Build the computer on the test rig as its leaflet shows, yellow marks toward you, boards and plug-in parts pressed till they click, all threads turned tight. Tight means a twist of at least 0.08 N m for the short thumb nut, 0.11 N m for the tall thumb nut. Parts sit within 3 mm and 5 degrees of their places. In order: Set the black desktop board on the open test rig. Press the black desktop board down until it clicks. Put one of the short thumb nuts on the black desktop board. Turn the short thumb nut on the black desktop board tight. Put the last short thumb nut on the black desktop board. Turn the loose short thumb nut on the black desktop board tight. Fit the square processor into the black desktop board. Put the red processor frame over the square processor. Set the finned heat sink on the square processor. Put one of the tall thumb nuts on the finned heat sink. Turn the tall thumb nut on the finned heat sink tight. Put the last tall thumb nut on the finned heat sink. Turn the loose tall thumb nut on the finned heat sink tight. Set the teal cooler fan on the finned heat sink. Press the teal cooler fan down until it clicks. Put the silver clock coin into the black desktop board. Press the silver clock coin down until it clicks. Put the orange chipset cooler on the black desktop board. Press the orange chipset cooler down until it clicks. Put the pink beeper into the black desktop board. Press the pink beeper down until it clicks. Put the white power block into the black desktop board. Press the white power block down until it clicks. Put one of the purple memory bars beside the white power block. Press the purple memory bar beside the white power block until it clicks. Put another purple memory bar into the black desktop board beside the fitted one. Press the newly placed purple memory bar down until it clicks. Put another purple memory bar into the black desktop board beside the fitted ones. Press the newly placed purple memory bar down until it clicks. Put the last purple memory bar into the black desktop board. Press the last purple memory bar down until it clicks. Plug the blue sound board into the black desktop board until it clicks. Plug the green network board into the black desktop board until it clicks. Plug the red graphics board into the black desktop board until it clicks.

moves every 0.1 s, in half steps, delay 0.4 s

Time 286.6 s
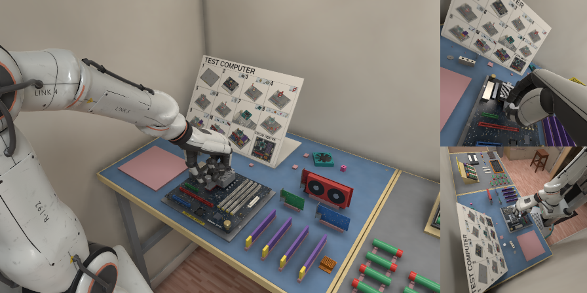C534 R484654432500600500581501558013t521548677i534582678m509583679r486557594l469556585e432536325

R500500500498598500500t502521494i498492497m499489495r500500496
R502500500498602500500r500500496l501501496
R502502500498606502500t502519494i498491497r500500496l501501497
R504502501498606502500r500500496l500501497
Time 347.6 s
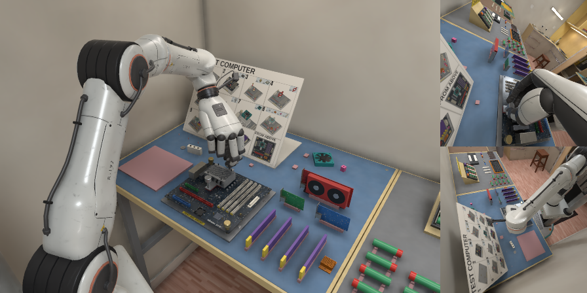C534 R499654453500600500528500404009t521551677i534581678m509581678r486558583l470558575e455561391

R503500495502594502500
R503500495502590500500r499502499
R503502495502586500500
R503500495503564503500
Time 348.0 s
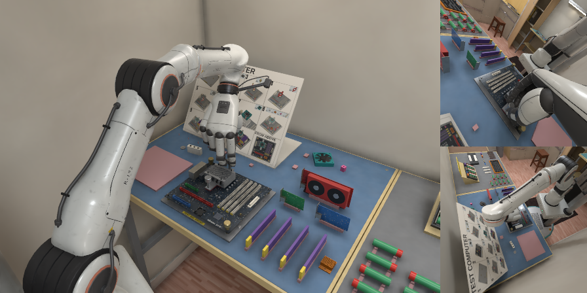C534 R500654453500600499455500411009t520551677i534581678m509581678r486559580l469560573e466570394

R501500494503528503500
R501500496
hold
hold
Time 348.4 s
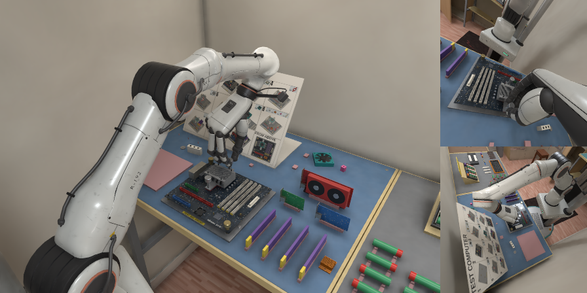C534 R500654453500600498410499456009t520551677i534581678m509581678r485561580l469560572e472568389

Rt504519494
R501500496502498500500t502509498i499496499m500496499
R501500496502494498500t499500500i500501500m500501500
R501500496500486498500t500499500
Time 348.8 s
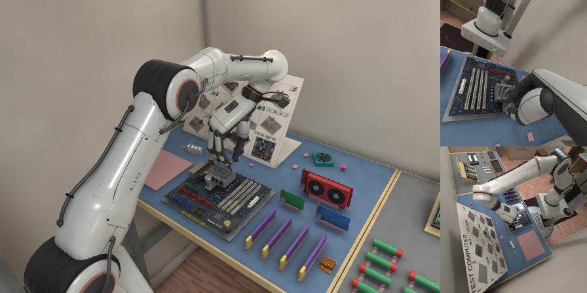C534 R500654453499600499407499462009t520551677i534581678m509581678r485561580l469560572e473567388

R501500496500472500500t500499500i500502500m500502500
R501498496500446500500t500498500i500502500m500502500
R498496498500424500500t500497500i500503500m500503500
R498496500500410500500t500497499m500503499
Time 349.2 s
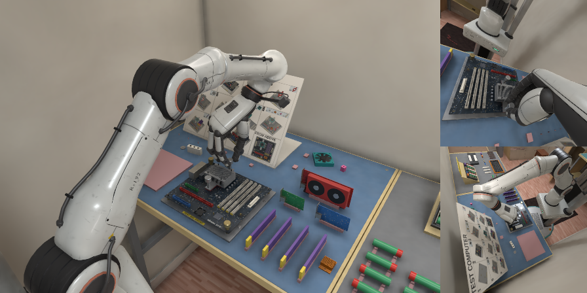C534 R500654453500600500409500458012t520549677i534582678m509583678r485561580l469560572e472567388

R498496500498400498500i500502500
R498496500498394498500t501499500m500501500r500500504l500500503
R496496499498390498500t501500500r500499506l501497506
R497498497498386498500r501495507l501496508
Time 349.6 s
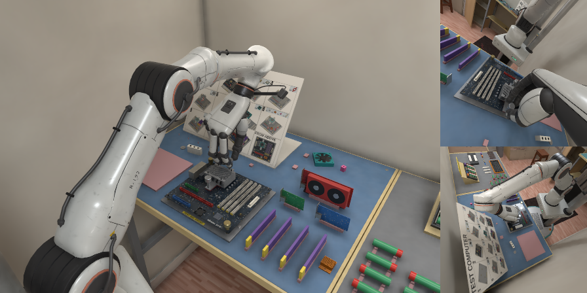C534 R500653453499600501443500418018t520546677i534585678m509586678r485561580l469560572e467569393

R496496499498384498500i499500500r501497507l500498505
R498496500498388498500r500501505l500500502
R498496498498392498500r500501505l501500502
R497496497500394498500l501500502
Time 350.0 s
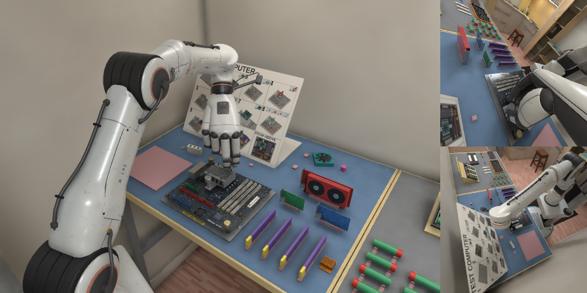C534 R500653453499600501521501402020t521546676i534586678m509587678r486559586l469557578e455560390

R497496497502398498500r500499502l501500502
R497496497502402498500r500499501l500500502
R497496495502402500500
R497498495502404500500l501499501
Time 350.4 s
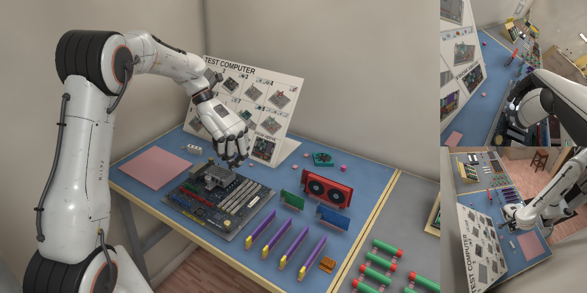C534 R500654453499600499587500451020t521546676i533586678m509587678r486558592l469557582e445547374

R499498496502416498500l501499501
R499498496504428499500
R499498496504442501500
R500498498504466501500
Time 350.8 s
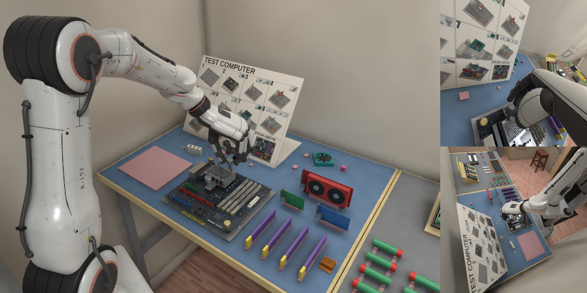C534 R500654453499600498598502521019t521546676i533586678m509587678r486557593l469556584e442539355

hold
R500498498502498500500
hold
hold
